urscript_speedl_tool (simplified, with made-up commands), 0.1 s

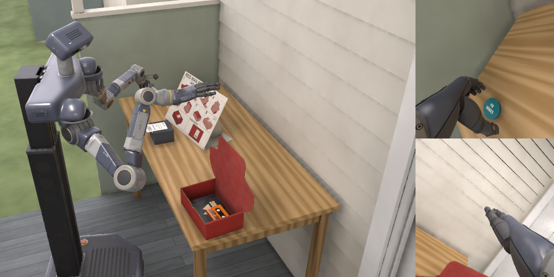R -26 823 1581, 60 76 24, 71 -65 28, 30, tips 55 104 74, 27 144 97, 4 154 102, -18 145 98, -39 121 87. L -371 1234 2503, 0 100 0, -12 0 -99, 84, tips 15 3 124, 21 -96 126, 4 -96 126, -13 -97 122, -28 -96 107. Base. Camera 2085, 0 52 85, 100 0 0

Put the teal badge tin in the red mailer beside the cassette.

right: speedl(in_tool([0.000, 0.000, 0.000, 0.00, 0.00, 0.00]), a=5)
right: rq_move(176)
right: set_thumb([0.000, 0.000, 0.000])
right: set_index([0.000, 0.000, 0.000])
right: set_middle([0.000, 0.000, 0.000])
right: set_ring([0.000, 0.000, 0.000])
right: set_little([0.000, 0.000, 0.000])
left: speedl(in_tool([-0.019, -0.010, 0.050, 0.00, 0.00, 0.00]), a=5)
left: rq_move(31)
left: set_thumb([0.000, 0.000, 0.000])
left: set_index([0.000, 0.000, 0.000])
left: set_middle([0.000, 0.000, 0.000])
left: set_ring([0.000, 0.000, 0.000])
left: set_little([0.000, 0.000, 0.000])
set_base([0.000, 0.000, 0.00])
